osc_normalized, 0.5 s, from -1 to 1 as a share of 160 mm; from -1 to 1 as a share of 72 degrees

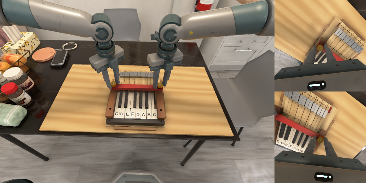R 545 -87 105, 0 0 -100, 35 -94 0, 36. L 544 131 105, -1 0 -100, 70 -71 0, 36. Base. Head 2 51. Camera 132 3 564, 62 2 -78, 4 -100 0

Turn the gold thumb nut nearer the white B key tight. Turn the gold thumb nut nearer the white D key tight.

[0.000, -0.002, 0.000, -0.001, 0.001, -0.342, 1.00, 0.000, 0.000, 0.000, 0.000, 0.001, -0.343, 0.99, 0.000, 0.000, 0.000, 0.000, 0.000]
